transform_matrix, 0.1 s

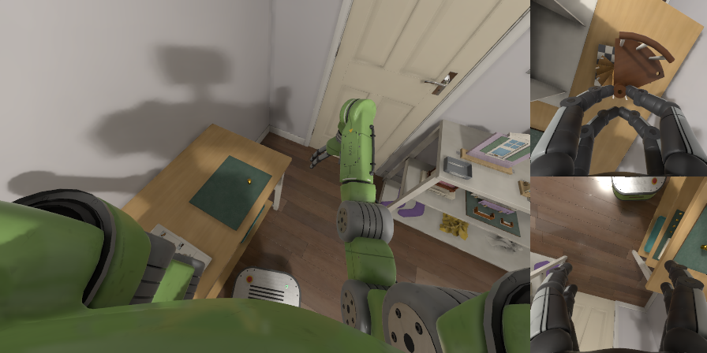R 568 -177 277, 0 0 -100, 0 100 0, 126, tips 18 -74 147, 18 74 147, -18 74 147, -18 -74 147. L 87 661 236, -9 2 -100, -4 100 3, 12, tips 19 15 146, 18 -13 145, -18 -4 147, -18 5 146. Base. Camera 100 13 870, 53 9 -85, 17 -99 0
right matrix: -1.000 0.000 -0.001 0.568 0.000 1.000 -0.001 -0.177 0.001 -0.001 -1.000 0.277; gripper: 0.126; thumb: 0.018 -0.074 0.147; index: 0.018 0.074 0.147; middle: -0.018 0.074 0.147; ring: -0.018 -0.074 0.147
left matrix: -0.995 -0.038 -0.094 0.087 -0.041 0.999 0.025 0.661 0.093 0.028 -0.995 0.236; gripper: 0.012; thumb: 0.019 0.015 0.146; index: 0.018 -0.013 0.145; middle: -0.018 -0.004 0.147; ring: -0.018 0.005 0.146
base: 0.000 0.000 0.000

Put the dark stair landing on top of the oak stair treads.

right matrix: -1.000 0.000 -0.002 0.568 0.000 1.000 -0.001 -0.177 0.002 -0.001 -1.000 0.277
left matrix: -0.994 -0.044 -0.098 0.080 -0.046 0.999 0.019 0.659 0.097 0.023 -0.995 0.235; gripper: 0.000; thumb: 0.019 -0.001 0.138; index: 0.018 0.012 0.133; middle: -0.018 0.024 0.129; ring: -0.018 -0.023 0.129
